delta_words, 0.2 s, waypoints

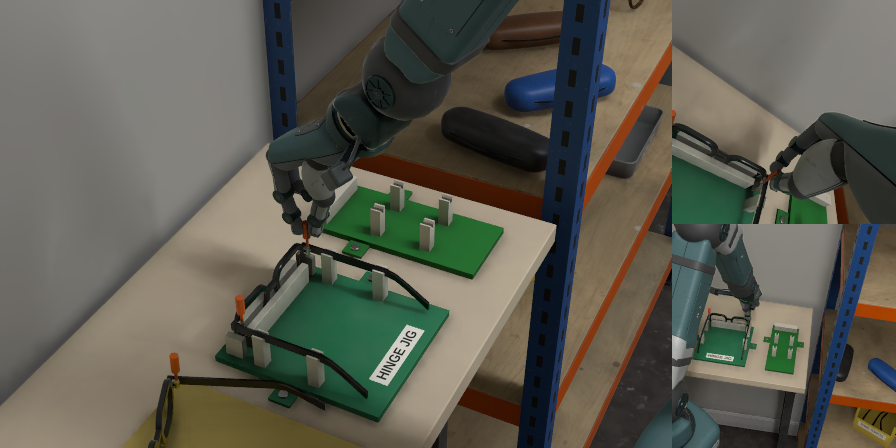R -50 697 890, 0 100 0, -75 0 66, 0, tips 11 40 125, 21 54 126, 6 45 69. Camera 775, -2 62 79, 100 3 0

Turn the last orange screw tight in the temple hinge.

R right 0 tipaway 0 open 1t510514494i498486494m500500500
